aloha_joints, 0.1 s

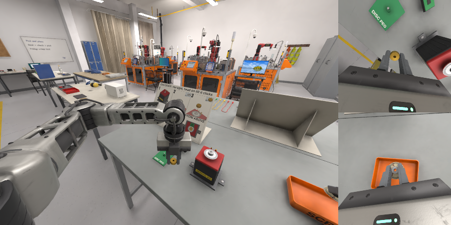R joints 37 61 -36 109 -129 64 28, 537 -315 937, 66 9 -75, 15 -99 1, 18. L joints 81 49 -81 117 -94 95 97, 386 174 944, 1 0 -100, 48 -88 0, 25. Torso joints 405. Base. Camera 120 45 1307, 77 43 -47, 49 -87 0
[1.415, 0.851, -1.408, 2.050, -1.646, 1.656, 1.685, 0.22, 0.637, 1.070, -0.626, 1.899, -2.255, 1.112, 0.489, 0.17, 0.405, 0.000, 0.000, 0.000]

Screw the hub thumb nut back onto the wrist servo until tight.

[1.540, 0.724, -1.395, 1.933, -1.534, 1.721, 1.848, 0.00, 0.650, 1.073, -0.622, 1.904, -2.244, 1.126, 0.487, 0.00, 0.399, 0.000, 0.000, 0.000]
